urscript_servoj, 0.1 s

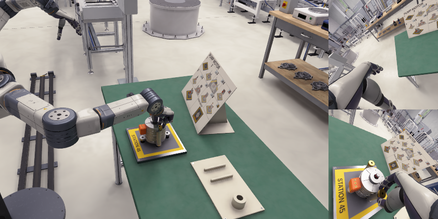R joints 109 85 -112 82 107 -53 -26, 529 -562 993, 0 0 -100, 96 28 0, 19, tips 14 29 124, 24 63 125, 6 63 125, -10 40 65, -21 39 58. L joints 117 34 -80 110 83 -97 74, 496 86 1226, 0 0 -100, -100 0 0, 96, tips 15 12 123, 21 -106 124, 4 -106 125, -13 -107 122, -28 -104 102. Torso joints 694. Camera -127 -1220 1714, 60 58 -56, 71 -70 4
servoj([1.9064, 1.4903, -1.9565, 1.4233, 1.8702, -0.9283, -0.4524]) # right
rq_move(205) # right
set_thumb([0.014, 0.029, 0.124]) # right
set_index([0.024, 0.063, 0.125]) # right
set_middle([0.006, 0.063, 0.125]) # right
set_ring([-0.010, 0.040, 0.065]) # right
set_little([-0.021, 0.039, 0.058]) # right
servoj([2.0347, 0.6013, -1.3899, 1.9168, 1.4562, -1.6936, 1.2966]) # left
rq_move(0) # left
set_thumb([0.015, 0.012, 0.123]) # left
set_index([0.021, -0.106, 0.124]) # left
set_middle([0.004, -0.106, 0.125]) # left
set_ring([-0.013, -0.107, 0.122]) # left
set_little([-0.028, -0.104, 0.102]) # left
set_torso([0.694])

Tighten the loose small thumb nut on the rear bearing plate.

servoj([1.9137, 1.5273, -1.9452, 1.5815, 1.4797, -0.9026, 0.1747]) # right
rq_move(247) # right
set_thumb([0.017, 0.042, 0.120]) # right
set_index([0.023, 0.056, 0.123]) # right
set_middle([0.006, 0.058, 0.123]) # right
set_ring([-0.010, 0.040, 0.062]) # right
set_little([-0.020, 0.039, 0.056]) # right
